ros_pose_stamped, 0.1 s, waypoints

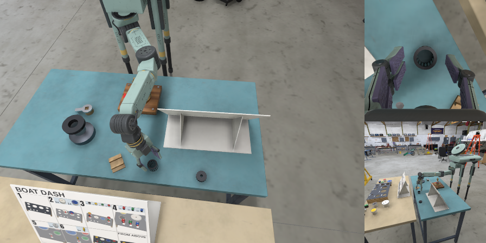R 931 235 72, 16 24 -96, 84 -54 0, 66. Base. Camera 1204 422 858, -52 -8 -85, -10 99 -3
pose: {position: {x: 0.9307, y: 0.2354, z: 0.0718}, orientation: {x: -0.869, y: -0.473, z: -0.128, w: 0.070}}
gripper: {position: 0.0665}
base: {forward: 0.0000, left: 0.0000, turn_left: 0.000}

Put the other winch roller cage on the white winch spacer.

pose: {position: {x: 0.9309, y: 0.2334, z: 0.0398}, orientation: {x: -0.872, y: -0.467, z: -0.133, w: 0.068}}
base: {forward: 0.0004, left: 0.0004, turn_left: 0.000}
